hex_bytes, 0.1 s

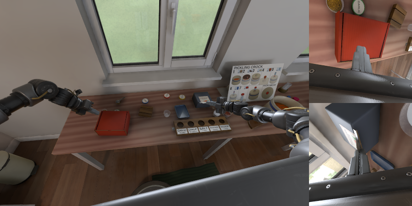R 404 671 569, -56 51 65, 6 81 -59, 0. L -356 591 420, 43 89 19, 91 -42 -9, 0. Base. Camera 762, 0 76 65, 100 0 0

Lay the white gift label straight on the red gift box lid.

7EB7BE7D7800800800FF9800800800800800800F9D801800803
